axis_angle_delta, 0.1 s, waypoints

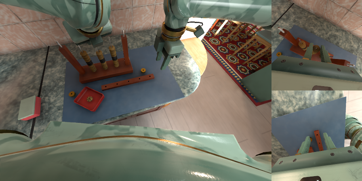R 438 -87 122, -1 1 -100, -95 -32 1, 46. L 457 188 204, 55 39 -74, 58 -82 0, 25. Base. Camera 146 4 427, 44 3 -90, 7 -100 0

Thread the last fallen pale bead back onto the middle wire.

right position: 0.0 0.0 0.1; rotation: -0.14 -0.03 -0.99 0.6
left position: 0.0 0.0 -3.2; rotation: -0.01 -0.01 -1.00 0.4; gripper: 2.0
base: 0.0 0.0 0.0
